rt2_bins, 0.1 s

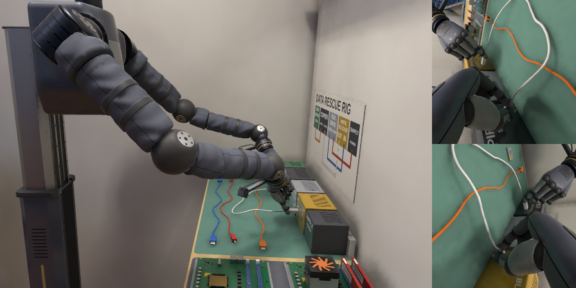R 617 -15 44, 56 5 -83, -10 99 0, 0, tips 22 41 123, 16 57 125, 6 44 66, -10 41 59, -21 40 53. L 638 194 46, 54 -17 -83, 29 96 -1, 0, tips 23 -42 123, 18 -58 126, 7 -44 63, -10 -41 57, -22 -41 52. Base. Camera 340 -975 466, 5 97 -22, 100 -5 2

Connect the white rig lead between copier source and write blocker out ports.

0 124 129 128 128 128 122 255 128 127 128 128 129 128 128 128 127 128 129 127 128 128 128 124 128 128 128 128 134 254 127 130 129 127 127 128 128 128 128 127 127 128 128 128 128 128 128 128
